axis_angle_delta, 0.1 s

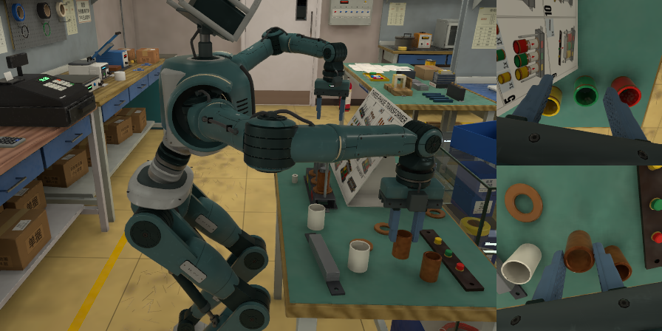R 472 -410 71, 0 0 -100, 100 -1 0, 34. L 419 216 153, 0 0 -100, -97 24 0, 62. Base. Camera 158 -1161 525, -1 93 -37, 100 1 0

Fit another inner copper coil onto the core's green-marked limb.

right position: -0.2 0.9 4.0; gripper: 3.0
left position: 1.8 3.5 0.0; rotation: 0.00 0.00 1.00 2.5
